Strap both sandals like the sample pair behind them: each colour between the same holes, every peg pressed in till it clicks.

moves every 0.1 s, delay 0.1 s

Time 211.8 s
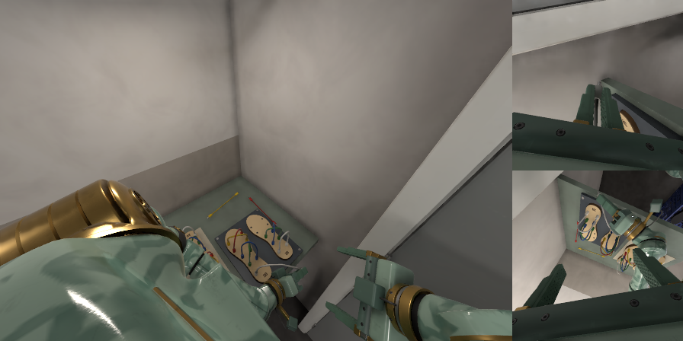C539 R542601286469576558462546420100e614562208 L540662312576534555449584519011e440609308 E546539

L481487515516483509500
L477491517517480513500
L474495516512480517500
L472498514505481519500
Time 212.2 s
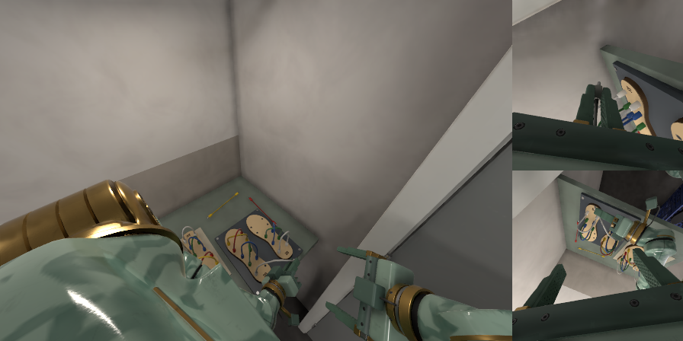C539 R542601286469576558462546420100e614562208 L532657319556530577432570522011e439612301 E546539

L471500510496482520500e500505484
L471500506488482519500e501504488
L473500503482482518500
L475501500478482517500
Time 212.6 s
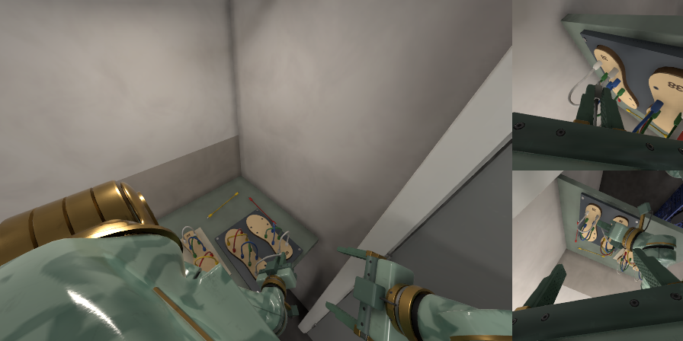C539 R542601286469576558462546420100e614562208 L520657323523549584412548497011e439614294 E546539

L477502498477483516500
L479503495477484515500
L482504493479485515500
L485507493482487515500e524505496
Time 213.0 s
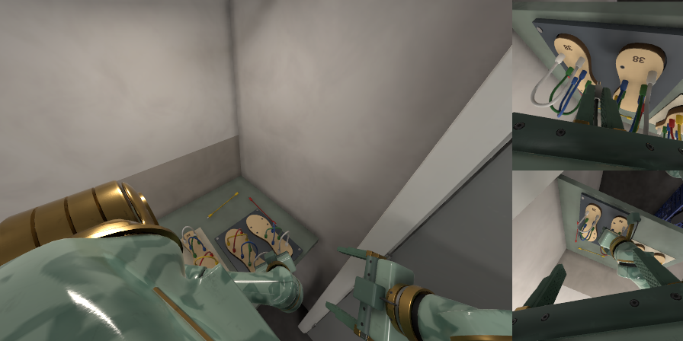C539 R542601286469576558462546420100e614562208 L511658322490575565409520463011e443616289 E546539

L490512494487491512500e518503500
L495514496493496507500
L498509498497499503500
hold
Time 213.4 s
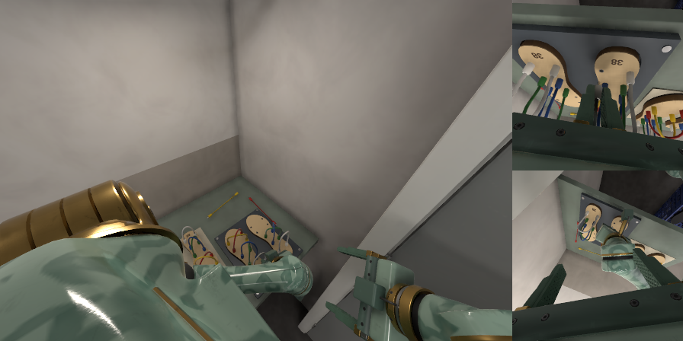C539 R542601286469576558462546420100e614562208 L507662320473582551412500452011e450617288 E546539

hold
L500500500
hold
L500504499
L500509499501500499500
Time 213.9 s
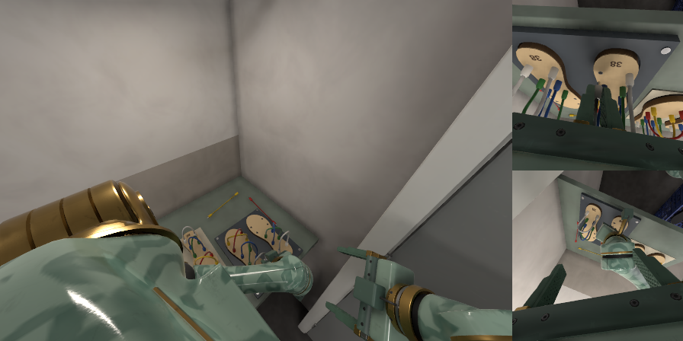C539 R542601286469576558462546420100e614562208 L507663320472582550412500452011e450617288 E546539

L500511499
L501508499
L501506500
L500505500
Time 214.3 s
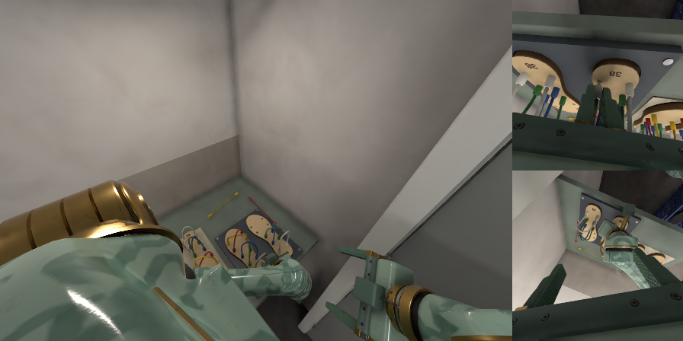C539 R542601286469576558462546420100e614562208 L507667319472582551412500452011e450618287 E546539

hold
hold
hold
L500505500
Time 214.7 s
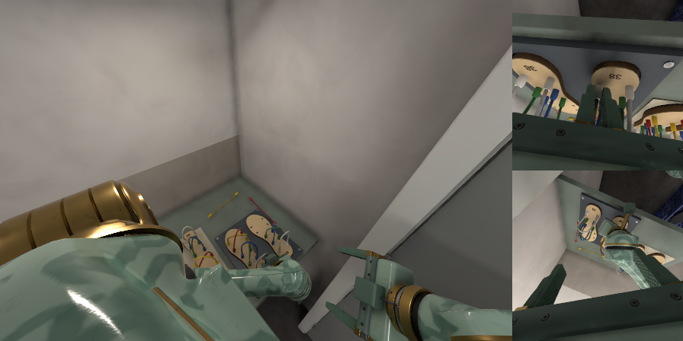C539 R542601286469576558462546420100e614562208 L507668319472581551412501452011e451618287 E546539

L500508501
L500510501
L499510501
hold
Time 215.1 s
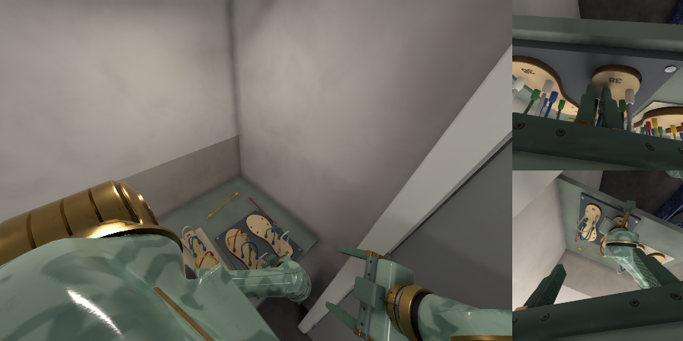C539 R542601287469576558462546420100e614562209 L507669320472581552413501452011e451618287 E546539

hold
hold
hold
L500504501
L500501501498500499510
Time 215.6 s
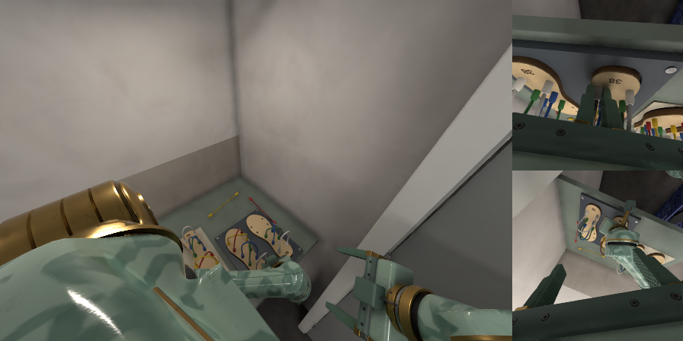C539 R542601287469576558462546420100e614562209 L507670320472581552412501452011e451618287 E546539

L500501501498500499508
hold
L499500500
L500498499
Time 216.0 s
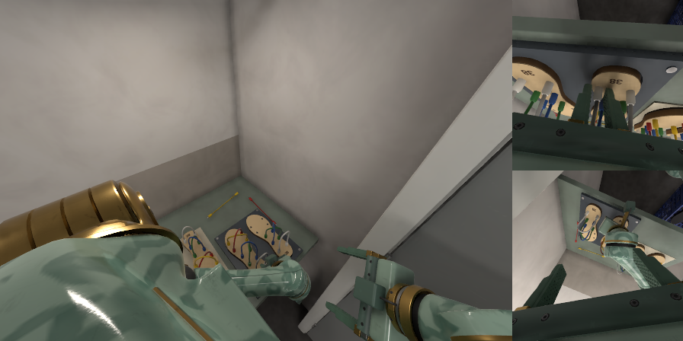C539 R542601286469576558462546420100e614562208 L507670320472582550413500452019e451618286 E546539

L503489494
L507480489502501499500
L514474490508506497500
L521471494515513494507
